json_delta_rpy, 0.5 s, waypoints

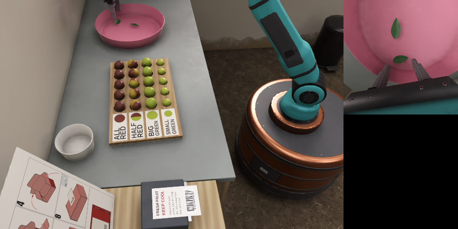R 954 -274 56, 0 1 -100, 21 98 1, 58. Camera 703 902 721, -1 -64 -77, -100 1 0

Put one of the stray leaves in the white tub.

{"arm": {"position": {"x": 0.3, "y": 0.2, "z": -38.4}, "rotation": {"roll": -0.4, "pitch": 0.1, "yaw": 0.0}}}
